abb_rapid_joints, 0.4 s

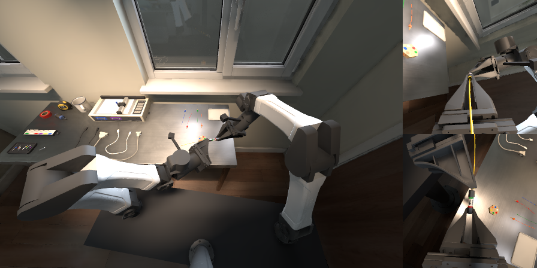R joints 23 31 76 75 56 85, 375 -21 204, -24 51 -83, 88 47 4, 13. L joints 55 -8 159 -48 103 -105, 346 34 216, 74 -64 -21, -5 -36 93, 8. Camera 26 10 716, 58 8 -81, 14 -99 0
T_ROB_R: MoveAbsJ [23.4,30.9,75.6,74.5,55.9,84.6], vmax, fine, tool0;
T_ROB_R: g_MoveTo 12.5;
T_ROB_L: MoveAbsJ [54.8,-7.8,158.9,-48.5,103.3,-104.6], vmax, fine, tool0;
T_ROB_L: g_MoveTo 8.0;

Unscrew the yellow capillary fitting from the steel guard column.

T_ROB_R: MoveAbsJ [23.2,18.1,95.6,51.3,55.9,89.2], vmax, fine, tool0;
T_ROB_R: g_MoveTo 2.5;
T_ROB_L: MoveAbsJ [53.7,-14.8,142.5,-11.8,101.9,-64.8], vmax, fine, tool0;
T_ROB_L: g_MoveTo 0.0;
